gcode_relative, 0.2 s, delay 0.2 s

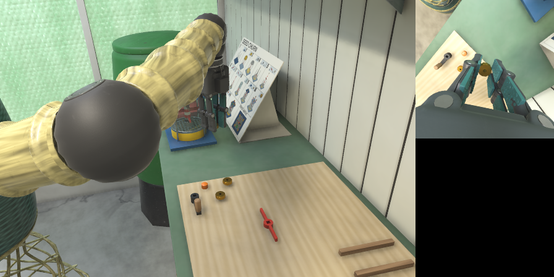R 704 -138 176, 0 0 -100, 92 38 0, 22. Base. Camera 445 -900 555, 26 84 -47, 94 -33 -6

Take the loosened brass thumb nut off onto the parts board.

G91 G1 X6.3 Y-41.5 Z-26.4 A0.1 B-0.1 C-15.5 S12.9
